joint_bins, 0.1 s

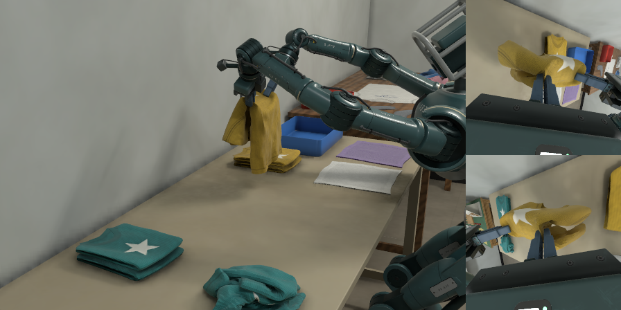R joints 118 -8 -100 34 -48 70 37, 594 131 302, 24 56 -79, 18 -83 -53, 5. L joints 113 41 -87 52 124 -91 13, 597 261 302, 24 -58 -78, -18 -82 55, 4. Torso joints 244. Base. Camera -100 1839 676, 41 -86 -30, -90 -43 0

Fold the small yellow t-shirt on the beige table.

128 130 126 132 129 125 129 0 127 129 128 131 128 130 128 0 131 128 128 128
